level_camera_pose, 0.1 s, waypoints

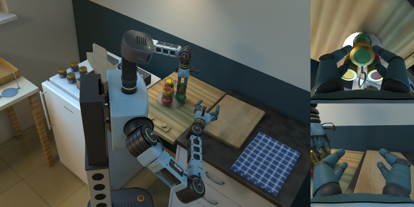R 331 995 1177, 44 0 90, 90 0 -44, 76, tips 19 -46 131, 19 46 131, -19 46 131, -19 -46 131. L 212 1044 1423, 0 100 1, -15 1 -99, 43, tips 19 30 131, 19 -30 131, -19 -28 131, -19 29 131. Base. Camera 1158, 3 64 77, 100 -5 0
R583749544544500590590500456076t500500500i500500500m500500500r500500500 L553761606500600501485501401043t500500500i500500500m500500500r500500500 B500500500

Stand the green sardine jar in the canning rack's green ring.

L553763606500600500485500401028t500491498i501515497m501512497r501488498
